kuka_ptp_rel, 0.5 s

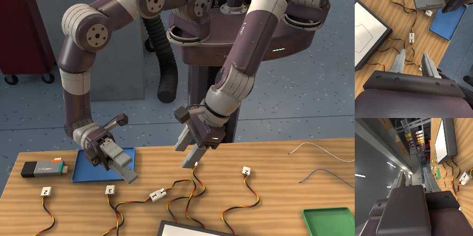R joints 62 71 19 79 -92 -97 105, 436 -427 142, 85 51 11, 5 12 -99, 50. L joints -47 58 3 73 -142 -29 -67, 416 -288 131, 3 -46 -89, -99 -11 2, 44. Torso joints 787. Camera 869 -406 707, -70 16 -69, 22 98 -1

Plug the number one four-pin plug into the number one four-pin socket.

END
